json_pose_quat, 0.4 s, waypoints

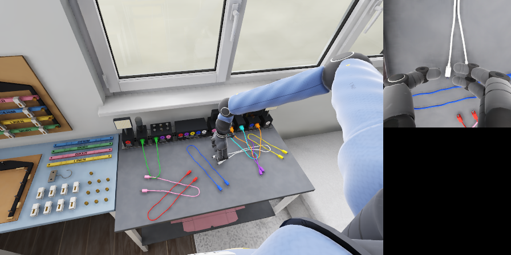R 678 -314 29, -1 -1 -100, -100 -3 1, 24, tips 0 -24 159, 15 22 160, -15 22 160. Base. Head -16 49. Camera 132 38 961, 63 -21 -75, -28 -96 3
{"arm": {"position": [0.678, -0.314, 0.029], "rotation": [0.007, 0.717, -0.697, 0.000], "gripper": 0.024, "thumb": [0.000, -0.024, 0.159], "index": [0.015, 0.022, 0.160], "middle": [-0.015, 0.022, 0.160]}, "base": [0.000, 0.000, 0.000], "head": [-0.284, 0.851]}

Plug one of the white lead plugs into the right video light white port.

{"arm": {"position": [0.683, -0.315, 0.007], "rotation": [0.007, 0.721, -0.693, 0.001], "middle": [-0.015, 0.023, 0.160]}}
